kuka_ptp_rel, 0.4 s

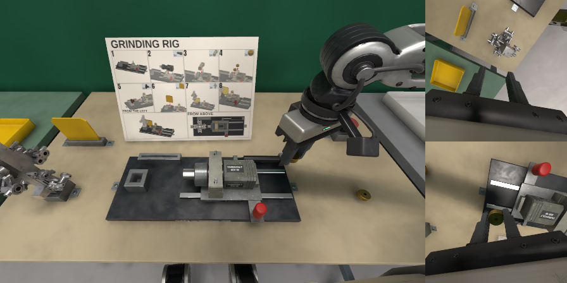R joints 109 59 -106 134 -83 84 -127, 314 -200 137, 0 0 -100, -34 94 0, 27. L joints -1 131 4 100 -49 85 -70, 359 410 299, 0 0 -100, -98 -18 0, 40. Torso joints 371. Base. Head -5 50. Camera 117 -7 439, 64 -6 -77, -9 -100 0

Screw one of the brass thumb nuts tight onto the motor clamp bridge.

R: PTP_REL {A1 -2.72, A2 -23.38, A3 4.86, A4 -12.36, A5 2.66, A6 -1.36, A7 -21.69}
R: GRIP(0.0)
L: PTP_REL {A1 0.01, A2 0.00, A3 -0.01, A4 0.06, A5 -0.01, A6 -0.04, A7 0.04}
